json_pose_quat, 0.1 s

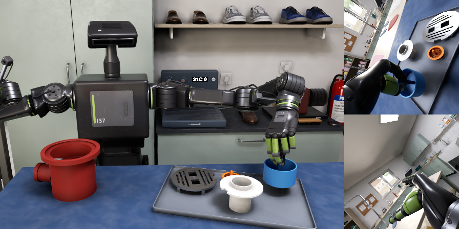R 474 -355 320, 97 21 13, 17 -95 28, 96, tips 15 -12 123, 21 106 124, 4 106 125, -13 107 122, -28 104 102. L 515 496 103, 18 17 -97, -69 73 0, 5, tips 15 -37 124, 24 -57 125, 7 -57 125, -10 -42 59, -21 -40 54. Camera 1288 106 488, -95 10 -30, 11 99 0
{"right": {"position": [0.474, -0.355, 0.320], "rotation": [0.026, 0.639, 0.163, 0.751], "gripper": 0.096, "thumb": [0.015, -0.012, 0.123], "index": [0.021, 0.106, 0.124], "middle": [0.004, 0.106, 0.125], "ring": [-0.013, 0.107, 0.122], "little": [-0.028, 0.104, 0.102]}, "left": {"position": [0.515, 0.496, 0.103], "rotation": [0.117, -0.367, 0.922, 0.047], "gripper": 0.005, "thumb": [0.015, -0.037, 0.124], "index": [0.024, -0.057, 0.125], "middle": [0.007, -0.057, 0.125], "ring": [-0.010, -0.042, 0.059], "little": [-0.021, -0.040, 0.054]}}

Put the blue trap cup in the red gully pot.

{"right": {"position": [0.473, -0.356, 0.320]}, "left": {"position": [0.513, 0.474, 0.138], "rotation": [0.117, -0.337, 0.933, 0.043], "gripper": 0.000, "thumb": [0.015, -0.043, 0.122], "index": [0.023, -0.054, 0.124], "middle": [0.007, -0.054, 0.124], "ring": [-0.010, -0.042, 0.058], "little": [-0.021, -0.041, 0.053]}}
